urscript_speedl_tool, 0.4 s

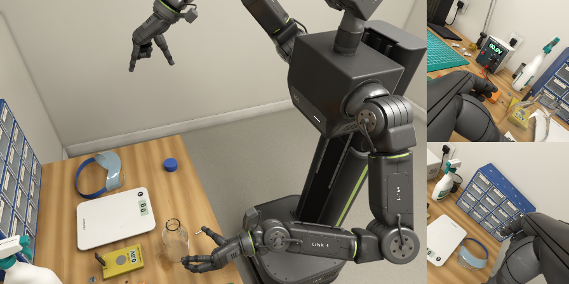R -150 355 674, 0 100 0, -94 0 -34, 61, tips 13 -11 103, 13 89 104, 5 37 63, -9 34 56, -18 33 50. L -40 708 392, -86 26 44, 46 0 89, 81, tips 13 10 103, 18 -89 104, 3 -90 105, -11 -90 102, -24 -88 86. Camera 798, 1 67 74, 100 -1 0

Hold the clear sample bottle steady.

speedl(in_tool([-0.001, 0.001, 0.000, 0.00, 0.00, 0.00]), a=5) # right
rq_move(62) # right
set_thumb([0.000, 0.000, 0.000]) # right
set_index([0.000, 0.000, 0.000]) # right
set_middle([0.000, 0.000, 0.000]) # right
set_ring([0.000, 0.000, 0.000]) # right
set_little([0.000, 0.000, 0.000]) # right
speedl(in_tool([-0.001, 0.001, 0.109, 0.00, 0.00, 0.00]), a=5) # left
rq_move(0) # left
set_thumb([0.000, 0.000, 0.000]) # left
set_index([0.000, 0.000, 0.000]) # left
set_middle([0.000, 0.000, 0.000]) # left
set_ring([0.000, 0.000, 0.000]) # left
set_little([0.000, 0.000, 0.000]) # left
